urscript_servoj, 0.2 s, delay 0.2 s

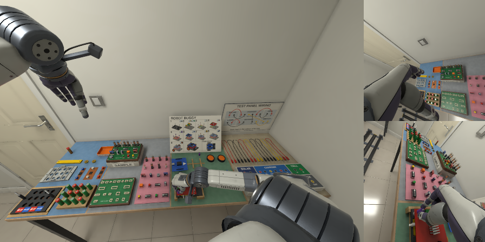R joints -8 54 -29 117 29 -41 18, 396 -239 80, 2 3 -100, 89 45 3, 1, tips 15 35 125, 16 58 127, 7 44 67, -10 41 60, -22 40 54. L joints 107 12 -74 78 68 -96 61, 613 -8 589, 0 0 -100, -100 0 0, 96, tips 15 12 123, 21 -106 124, 4 -106 125, -13 -107 122, -28 -104 102. Torso joints 859. Base. Camera 120 -53 788, 65 -50 -57, -61 -80 0
servoj([-0.1405, 0.9347, -0.5149, 2.0355, 0.5051, -0.7120, 0.3201]) # right
rq_move(253) # right
set_thumb([0.015, 0.035, 0.125]) # right
set_index([0.016, 0.058, 0.127]) # right
set_middle([0.007, 0.044, 0.067]) # right
set_ring([-0.010, 0.041, 0.060]) # right
set_little([-0.022, 0.040, 0.054]) # right
servoj([1.8597, 0.2138, -1.2903, 1.3557, 1.1857, -1.6826, 1.0719]) # left
rq_move(0) # left
set_thumb([0.015, 0.012, 0.123]) # left
set_index([0.021, -0.106, 0.124]) # left
set_middle([0.004, -0.106, 0.125]) # left
set_ring([-0.013, -0.107, 0.122]) # left
set_little([-0.028, -0.104, 0.102]) # left
set_torso([0.859])
set_base([0.000, 0.000, 0.0000])

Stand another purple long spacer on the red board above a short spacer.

servoj([-0.1406, 0.9274, -0.5193, 2.0232, 0.5006, -0.7043, 0.3154]) # right
rq_move(255) # right
set_thumb([0.015, 0.037, 0.124]) # right
set_index([0.016, 0.056, 0.126]) # right
set_middle([0.007, 0.044, 0.068]) # right
set_little([-0.021, 0.040, 0.055]) # right
set_base([0.000, 0.000, -0.0003])
